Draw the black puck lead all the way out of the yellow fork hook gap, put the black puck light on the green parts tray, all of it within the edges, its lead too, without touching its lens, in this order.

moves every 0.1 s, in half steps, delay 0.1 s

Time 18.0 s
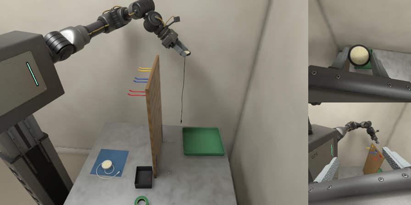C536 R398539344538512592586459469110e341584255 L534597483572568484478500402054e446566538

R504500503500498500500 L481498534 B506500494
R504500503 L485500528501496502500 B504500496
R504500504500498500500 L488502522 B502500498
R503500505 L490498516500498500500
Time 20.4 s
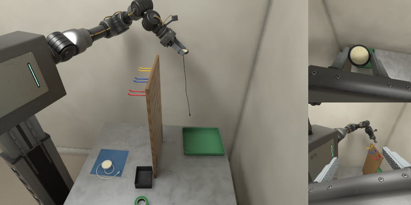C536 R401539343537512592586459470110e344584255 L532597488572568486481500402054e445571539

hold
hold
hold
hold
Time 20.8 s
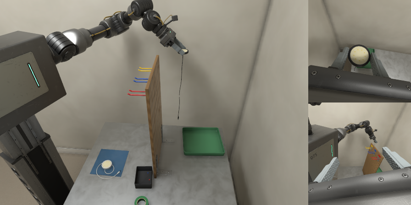C536 R401539343537512592586459470110e344584255 L532597488572568486481500402054e445571539

hold
hold
hold
hold
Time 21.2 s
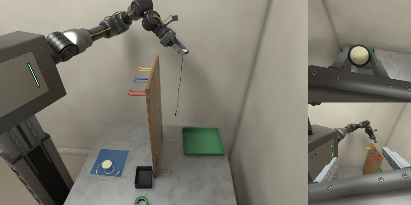C536 R401539343537512592586459470110e344584255 L532597488572568486481500402054e445571539

hold
hold
hold
hold
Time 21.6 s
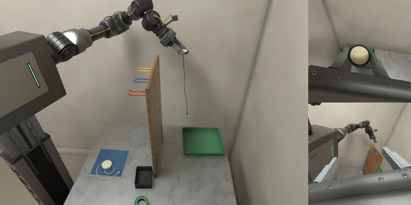C536 R401539343537512592586459470110e344584255 L532597488572568486481500402054e445571539

hold
hold
hold
hold
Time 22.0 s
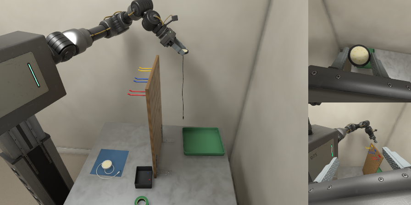C536 R401539343537512592586459470110e344584255 L532597488572568486481500402054e445571539

hold
hold
hold
hold
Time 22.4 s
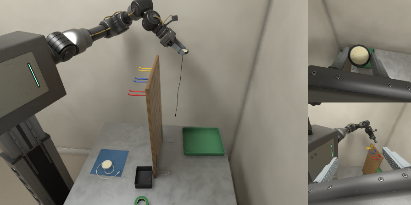C536 R401539343537512592586459470110e344584255 L532597488572568486481500402054e445571539

hold
hold
hold
hold
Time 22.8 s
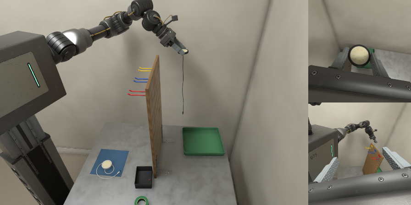C536 R401539343537512592586459470110e344584255 L532597488572568486481500402054e445571539

hold
hold
hold
hold
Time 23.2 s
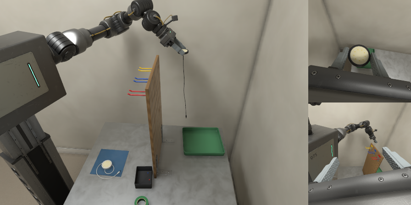C536 R401539343537512592586459470110e344584255 L532597488572568486481500402054e445571539

hold
hold
hold
hold
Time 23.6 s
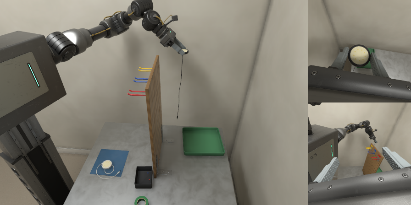C536 R401539343537512592586459470110e344584255 L532597488572568486481500402054e445571539

hold
hold
hold
hold
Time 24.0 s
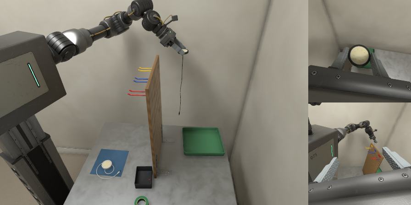C536 R401539343537512592586459470110e344584255 L532597488572568486481500402054e445571539

hold
hold
hold
hold
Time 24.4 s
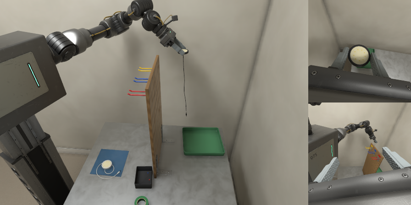C536 R401539343537512592586459470110e344584255 L532597488572568486481500402054e445571539

hold
hold
hold
hold
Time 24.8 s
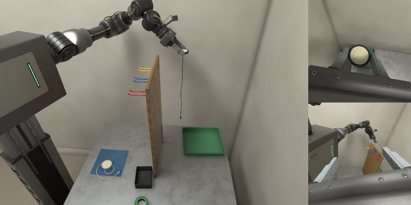C536 R401539343537512592586459470110e344584255 L532597488572568486481500402054e445571539

hold
hold
hold
hold
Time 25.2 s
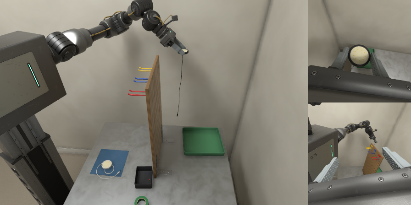C536 R401539343537512592586459470110e344584255 L532597488572568486481500402054e445571539

hold
hold
hold
hold
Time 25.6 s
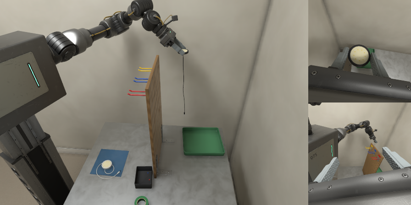C536 R401539343537512592586459470110e344584255 L532597488572568486481500402054e445571539

hold
hold
hold
hold
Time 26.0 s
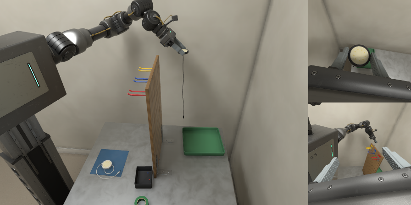C536 R401539343537512592586459470110e344584255 L532597488572568486481500402054e445571539

hold
L507502483500508500500
L514504466500516500500
L524504445500526500500
